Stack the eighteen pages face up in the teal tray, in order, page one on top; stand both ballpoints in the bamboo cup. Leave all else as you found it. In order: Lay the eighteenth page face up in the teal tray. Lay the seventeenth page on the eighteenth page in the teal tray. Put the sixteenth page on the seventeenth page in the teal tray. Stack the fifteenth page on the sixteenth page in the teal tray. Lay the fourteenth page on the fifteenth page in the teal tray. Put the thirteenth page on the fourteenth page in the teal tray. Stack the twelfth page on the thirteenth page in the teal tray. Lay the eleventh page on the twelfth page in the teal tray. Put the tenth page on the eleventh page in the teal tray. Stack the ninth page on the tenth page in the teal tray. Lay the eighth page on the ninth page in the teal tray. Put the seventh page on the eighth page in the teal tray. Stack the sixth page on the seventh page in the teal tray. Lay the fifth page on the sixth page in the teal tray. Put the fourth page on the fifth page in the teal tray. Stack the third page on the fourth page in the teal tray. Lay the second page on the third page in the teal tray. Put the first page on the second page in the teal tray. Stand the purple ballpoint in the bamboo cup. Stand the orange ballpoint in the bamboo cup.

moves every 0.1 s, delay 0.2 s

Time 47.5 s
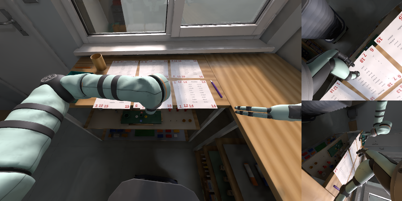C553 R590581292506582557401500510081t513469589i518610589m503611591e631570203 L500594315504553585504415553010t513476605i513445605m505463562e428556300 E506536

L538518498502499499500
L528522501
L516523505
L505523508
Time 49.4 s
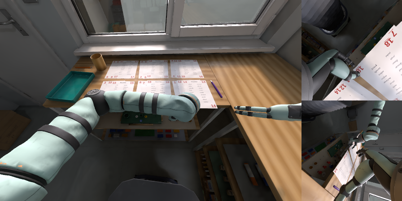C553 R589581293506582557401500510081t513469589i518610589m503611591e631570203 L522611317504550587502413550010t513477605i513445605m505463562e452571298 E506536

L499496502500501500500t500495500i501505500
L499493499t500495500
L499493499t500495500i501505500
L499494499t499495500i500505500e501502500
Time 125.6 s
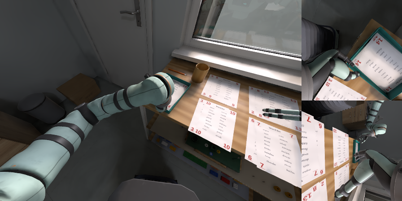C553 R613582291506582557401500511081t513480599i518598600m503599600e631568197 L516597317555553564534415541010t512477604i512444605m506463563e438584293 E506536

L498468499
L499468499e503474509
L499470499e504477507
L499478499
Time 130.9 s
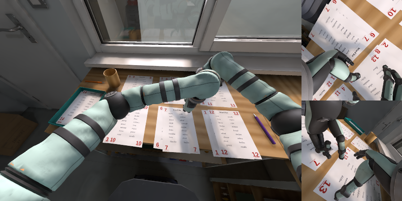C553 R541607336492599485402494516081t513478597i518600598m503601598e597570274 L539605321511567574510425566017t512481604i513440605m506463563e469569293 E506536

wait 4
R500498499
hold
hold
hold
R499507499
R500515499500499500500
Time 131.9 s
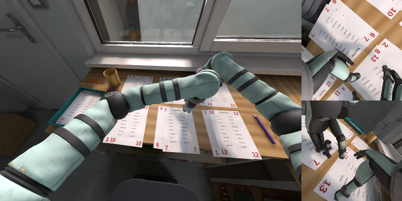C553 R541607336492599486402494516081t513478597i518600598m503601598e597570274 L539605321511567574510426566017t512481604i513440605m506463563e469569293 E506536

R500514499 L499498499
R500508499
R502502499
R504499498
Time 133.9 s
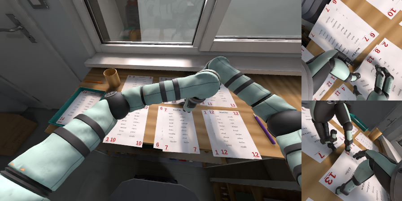C553 R543613336497599485401499515081t513485600i518593601m503598599e596572274 L539605321511567574510426566017t512481604i513440605m506463563e469569293 E506536

Rt499505502i500498501m500497502 L499499500
Rt499503501 L501502507
Ri500501500m500498501 L502505516
Rt499502500 L503504517
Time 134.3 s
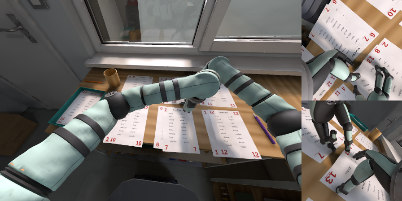C553 R543613336497599485401499515081t513487601i517591602m503597600e596572275 L539605321511567574510425566017t512481604i513440605m506463563e469569293 E506536

Rm500498501 L502500515500500500500t500498500i500501500
Rt499501500 L501499511t500495500i500504500
L500500508
Rt499500500 Lt500496500i500504500
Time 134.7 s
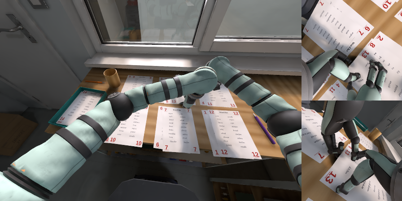C553 R543613336497599485401499515081t514487601i517592602m503597600e596572275 L541607329511567573510426566016t512481604i513440605m506463563e472569292 E506536

R499500499 Lt500496500i500504500
R499493499t499499500i500502500m500499501 L499499498i500504500
R501482498t499496499i500504499m500500501 L499499497t500497500i500504500
R506469497t500494498i500505498m500502500 L498498497502500499500t500496500i500504500
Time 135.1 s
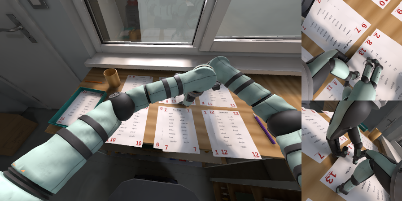C553 R543613336496599485401499515081t513487601i517592602m503597600e596572275 L541608331511567573510426566009t513476604i513445605m506463563e473568291 E506536

R513460496m500502499 L498498497504500499500t500496500i500504500
R518461493503500499500t500497498 L499498496504500499500t500496500i500504500
R522466489506500499500 L499498497504500499500t500496500i500504500
R527475483509500498500 L498498497504499498500t500496500i501505500
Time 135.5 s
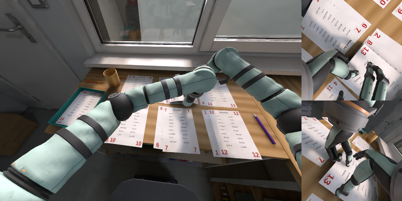C553 R546601335497599485401499515081t513482600i518597600m503597601e600566274 L541608330512565575510424564003t513472604i513450605m506463563e472569291 E506536

R531482479512500498500 L498497497505498497500t500496500i501505500
R533486477514500498500 L498496497505497496500t500496500i501505500
R534488476515500498500 L498496497505497495500t500496500i501505499
R534489475515500497500 L498494498504497494500t500494500i501506499
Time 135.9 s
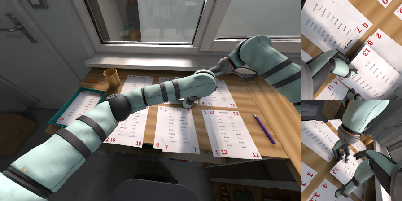C553 R558590329499600499401499515081t513481598i518598600m503598600e613561264 L541607329512559580506419559000t513467604i514454606m506463563e470570292 E506536

R533489475515500497500 L498491499503496493500t500493499i501506498
R531490478514500498500e521488457 L499490500502495492500t500495499i500504499
R528491480512500498500 L499490499502495492500t500492497i500508497m500500498
R520494486509500498500 L498493499502497495500i501507498m500500497
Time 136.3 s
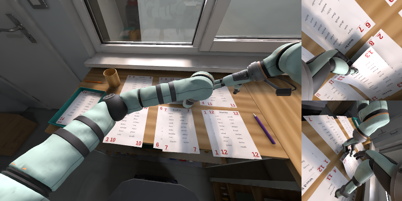C553 R574585319503597523401500515081t513481598i518598600m503598600e626558244 L540605329513553584496416554000t513467606i514455606m506463563e466572293 E506536

R510496492505499499500
R503497497 Lm500500497
R500498499
Lm500500498
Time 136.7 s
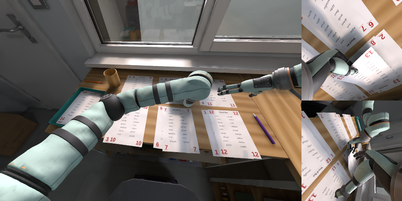C553 R583583314505593537401500515081t513481598i518598600m503598600e631553231 L540602329513550586487415551000t513467605i514455606m506463560e464573294 E506536

hold
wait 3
L500499499
hold
L499498498
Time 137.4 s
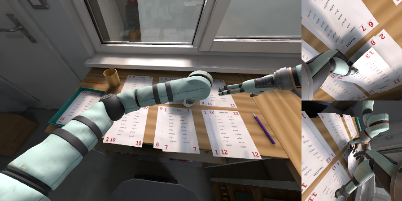C553 R583582314505593537401500514081t513481598i518598600m503598600e631553230 L540602329513550586487415551000t513467605i514456606m506463558e464573294 E506536

hold
hold
hold
L499481501
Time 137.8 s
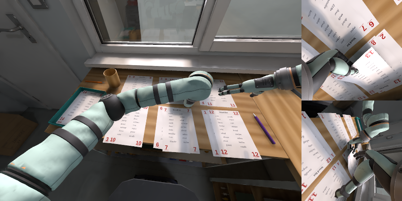C553 R583582314505593537401500514081t513481598i518598600m503598600e631553230 L540602329513550586487415551000t513467605i514456606m506463558e464573294 E506536

L499464502
L498458502
L498456502500500499500
L499454502
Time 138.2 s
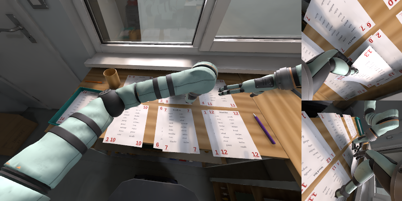C553 R583582314505593537401500514081t513481598i518598600m503598600e631553230 L540593330513550586487415552000t513467605i514456606m506463558e465568295 E506536

L499453502
L499452501
L499452501
L499455501
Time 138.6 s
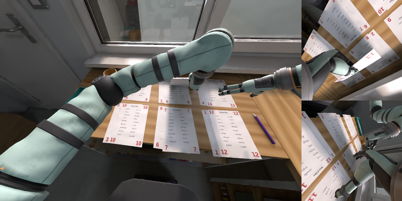C553 R583583314505593537401500514081t513481598i518598600m503598600e631553230 L540573331514550585487416552000t513467605i514456606m506463558e466556297 E506536

L499460501
L498472500
L498484500
hold
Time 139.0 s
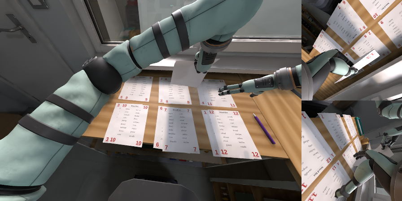C553 R583583314505593537401500514081t513481598i518598600m503598600e631553230 L540555332514550585487416552000t513467605i514456606m506463558e469542297 E506536

L499497499
hold
hold
hold
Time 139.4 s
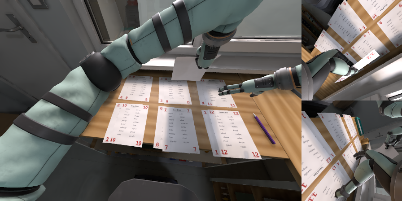C553 R583583314505593537401500514081t513481598i518598600m503598600e631553230 L540553332514550585487416552000t513467605i514456606m506463558e469539296 E506536

hold
hold
hold
hold
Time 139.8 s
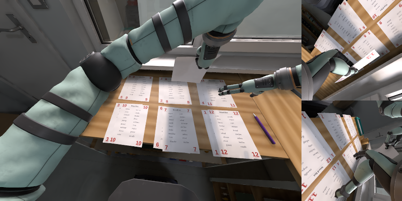C553 R583582314505593537401500514081t513481598i518598600m503598600e631553230 L540553332514550585487415552000t513467605i514456606m506463558e469539296 E506536

hold
B500501501
B498508509
B495521524
B492535541
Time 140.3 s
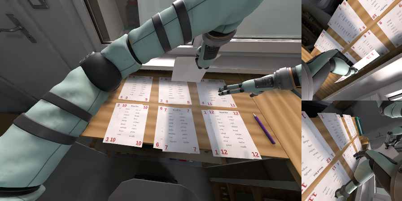C553 R583583314505593537401500514081t513481598i518598600m503598600e631553230 L540553332513550585487415552000t513467605i514456606m506463558e469539296 E506536

B489546554
B487553561
L498498497 B487555564
B488551561
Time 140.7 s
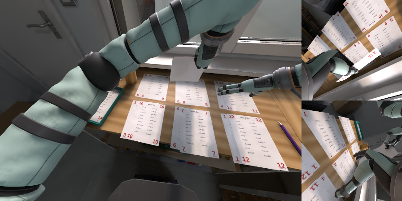C553 R582583313505593537401500514081t513481598i518598600m503598600e630553230 L539553332513550586487415552000t513467605i514456606m506463558e467539296 E506536

B489543552
R504500498 B492533538
B496519522
hold
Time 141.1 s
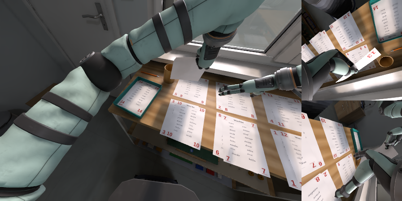C553 R584582313506593537401500514081t513481598i518598600m503598600e633553230 L541553332514550585486416552000t513467605i514456606m506463558e471539296 E506536

hold
hold
hold
hold
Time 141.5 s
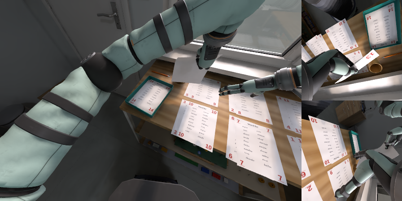C553 R584583314505593537401500514081t513481598i518598600m503598600e632553230 L541553332514550585487416552000t513467605i514456606m506463558e470539296 E506536

hold
hold
hold
hold
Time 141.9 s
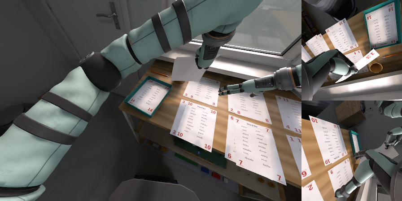C553 R583582313505593537401500514081t513481598i518598600m503598600e632553230 L540553332514550586486415552000t513467605i514456606m506463558e469539296 E506536

hold
L484497503501507502500
L471496507502514505500
L466496508502516506500
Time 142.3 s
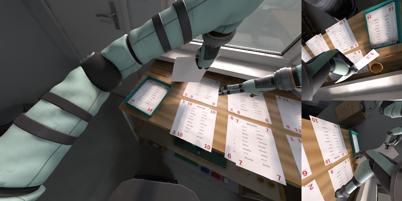C553 R583583313505593537401500514081t513481598i518598600m503598600e631553230 L540553332513550585487415552000t513467605i514456606m506463558e469539296 E506536

L467496508502517505500
L468495508503517505500
L468495509503516506500
L468496509502516506500
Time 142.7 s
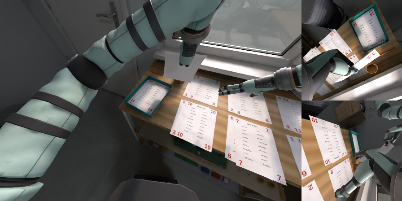C553 R583583313505593537401500514081t513481598i518598600m503598600e631553230 L528552336530549582505413550000t513467605i514456606m506463558e456542300 E506536

L468496509502515506500
L469495509502513505500e479509501
L471495508501510504500e482509500
L473497507501506502500
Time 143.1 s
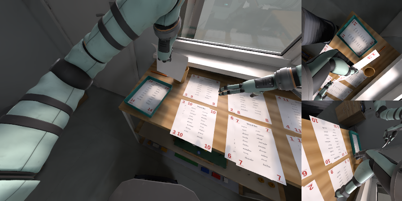C553 R583583313505593537401500514081t513481598i518598600m503598600e631553230 L515551340545549575524413543000t513467605i514456606m506463558e443545302 E506536

L475498505
L478503503499500499500
L482509501498498498500
L487518498497496496500
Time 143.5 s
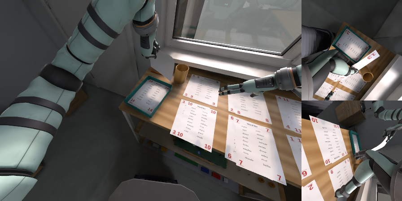C553 R583582313505593537401500514081t513481598i518598600m503598600e631553230 L503550343551550570532413538000t513467605i514456606m506463558e434548302 E506536

L491526495496496495500
L491529490495496494500
L489531485495495493500e486535491
L485533481495495493500e483537488
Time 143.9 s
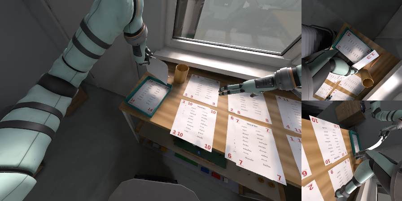C553 R583582313505593537401500514081t513481598i518598600m503598600e631553230 L497558343551550570525413543000t513467605i514456606m506463558e428556300 E506536

L484535479495496495500e480535485
L484537479496498498500e482534483
L485538480
L487538483498500500500
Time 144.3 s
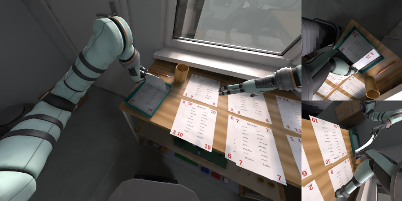C553 R583582313505593537401500514081t513481598i518598600m503598600e632553230 L492573335551550570513415551000t513467605i514456606m506463558e420571295 E506536

L490536486498500501500
L492534489e496530481
L494529491e499527482
L496519494e500518488
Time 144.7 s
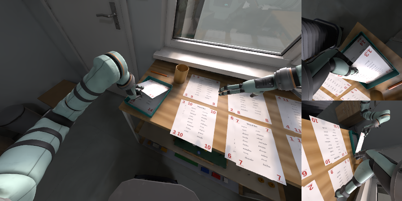C553 R583583314505593537401500514081t513481598i518598600m503598600e632553230 L486591328550552569513416553000t513467605i514456606m506463558e413585287 E506536

L497509496e501509493
L498503498e501504497
Le502501500
hold
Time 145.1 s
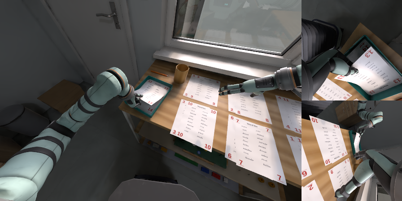C553 R583582313505593537401500514081t513481598i518598600m503598600e632553230 L485600325550552569514417554000t513467605i514456606m506463558e412593281 E506536

hold
L499497500499500500500
L500495500t500496499i500503499m500500501
L500495501500499500500t500504499i499495500m500500503
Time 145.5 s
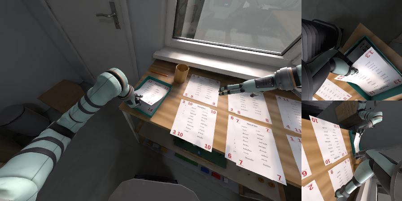C553 R583582313505593537401500514081t513481598i518598600m503598600e631553230 L484600326550553569514417554000t513467605i514456606m506463558e412593280 E506536

L499495500t500509499i498489500m500500504
L495495493500500500500t500509499i498485500
L490496485i499488499
L488496482i500496499
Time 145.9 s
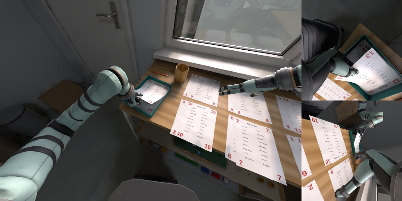C553 R583582313505593537401500514081t513481598i518598600m503598600e631553230 L485599326550553569513417554000t513470605i514453606m506463560e412591282 E506536

L488494483
L492486489e492490501
L496477495e496483509
L499472498e497476514
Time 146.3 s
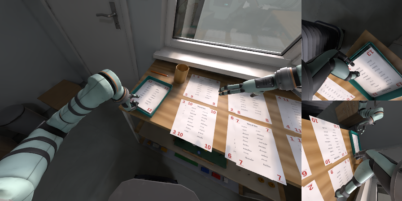C553 R583582313505593537401500514081t513481598i518598600m503598600e632553230 L480597319550553569513417554011t513477604i513444605m506463562e406590280 E506536

L499469499e498472515
L499467499e499472513
L500470499
L500479499
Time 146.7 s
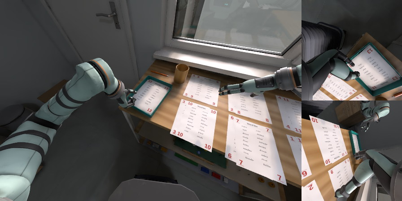C553 R583582313505593537401500514081t513481598i518598600m503598600e632553230 L479586318549553569514417554011t513477604i513444605m506463562e404579284 E506536

L499488499
L499494500
hold
hold
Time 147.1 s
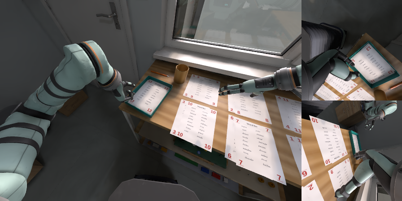C553 R583583314505593537401500514081t513481598i518598600m503598600e631553230 L479577318550553569514417555011t513477604i513444605m506463562e403571288 E506536

hold
B499498497
B496490489
B492480477
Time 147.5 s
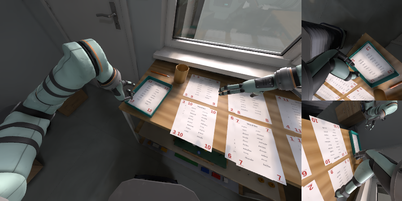C553 R583582313505593537401500514081t513481598i518598600m503598600e632553230 L479577318550553569513417555011t513477604i513444605m506463562e403570288 E506536

B487470465
B483461454
B480453445
B477448438
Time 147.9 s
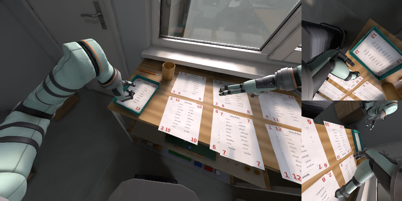C553 R584582313506593537401500514081t513481598i518598600m503598600e630553232 L480577318550553568513417555011t513477604i513444605m506463562e401570287 E506536

B474444433
B473442431
B473441430
L499498498 B473443431
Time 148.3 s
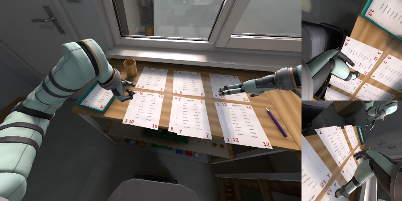C553 R583582313505593537401500514081t513481598i518598600m503598600e627553234 L479577318550553568513417555011t513477604i513444605m506463562e397570286 E506536

B475446435
B478451442
B481458450
B485466459
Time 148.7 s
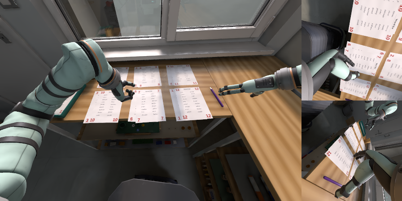C553 R583583313505593537401500514081t513481598i518598600m503598600e627553235 L479577318550553569514417554011t513477604i513444605m506463562e397570287 E506536

B490475471
B494485483
hold
hold
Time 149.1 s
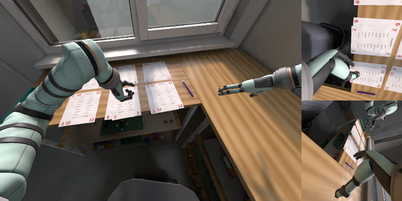C553 R583583314505593537401500514081t513481598i518598600m503598600e629553233 L478577319549553569514417554011t513477604i513444605m506463562e400571288 E506536

R511498485504499499500 L518508497501493501500 B500500500
R526499469509499499500e508487453 L542517494502486503500
R532500462510498499500e506507448 L552517491502484505500
R530500463510498499500e501530455 L550518492502484505500
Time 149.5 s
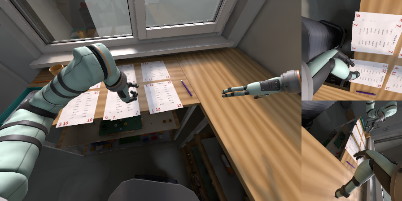C553 R588582309506591541401500514081t513481598i518598600m503598600e634551225 L486580318544553572510417555011t513477604i513444605m506463562e408570289 E506536

R527500468509498499500 L547520494502483504500
R522499472507499498500 L546520495502483503500
R515499480505500498500 L547520495502484503500e560499504
R509499488503500499500 L547520494502484503500e561501498
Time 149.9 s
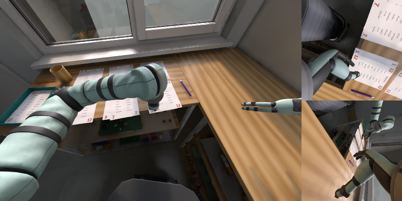C553 R599583296505584554401499511081t513481598i518598600m503598600e633560205 L506589316520553582503416554011t513477604i513444605m506463562e429567299 E506536

L547520494502484503500e560501492
R500498498 L544520495502485503500e557503487
L535523497501488503500
L525524501501491501500
